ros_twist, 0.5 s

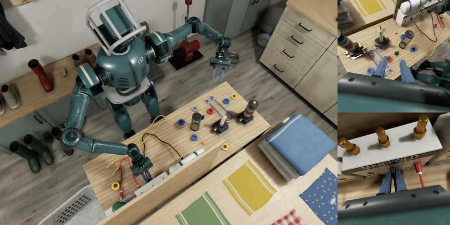R 573 -214 53, 64 -2 -77, -2 -100 1, 14. L 362 415 267, 45 -47 -76, -72 -69 0, 35. Base. Camera 863 -261 1264, -42 27 -87, 57 82 -1

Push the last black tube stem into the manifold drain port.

right_twist: {linear: {x: -0.005, y: 0.000, z: 0.003}, angular: {x: 0.00, y: 0.00, z: 0.00}}
right_gripper: {position: 0.000}
left_twist: {linear: {x: 0.000, y: 0.000, z: 0.000}, angular: {x: 0.00, y: 0.00, z: 0.00}}
left_gripper: {position: 0.035}
cmd_vel: {linear: {x: 0.000, y: 0.000}, angular: {z: 0.000}}
